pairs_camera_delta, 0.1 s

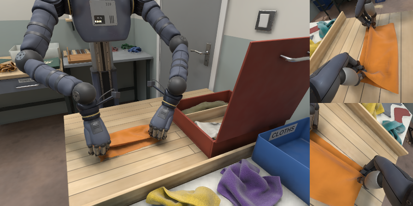R -189 170 705, -12 71 70, 50 65 -57, 0, tips 14 43 124, 19 53 126, 3 50 125, -13 52 122, -29 54 110. L -2 127 791, -14 71 69, 45 -57 69, 0, tips 17 -48 122, 23 -56 127, 4 -47 124, -13 -52 122, -29 -54 110. Base. Camera 1304, 1 -89 -46

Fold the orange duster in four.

R: position x=+0 y=+0 z=+0 grip=+26 thumb thumb_x=+2 thumb_y=-19 thumb_z=+1 index index_x=+2 index_y=+16 index_z=+0 middle middle_x=+1 middle_y=+19 middle_z=+1 ring ring_x=+0 ring_y=+16 ring_z=+0 little little_x=+1 little_y=+14 little_z=-1 | L: position x=+0 y=+0 z=+0 grip=+27 thumb thumb_x=-2 thumb_y=+24 thumb_z=+2 index index_x=-1 index_y=-14 index_z=-1 middle middle_x=+0 middle_y=-21 middle_z=+2 ring ring_x=+1 ring_y=-13 ring_z=+0 little little_x=+1 little_y=-14 little_z=-1 | base forward=+0 left=+0 turn_left=+0.0
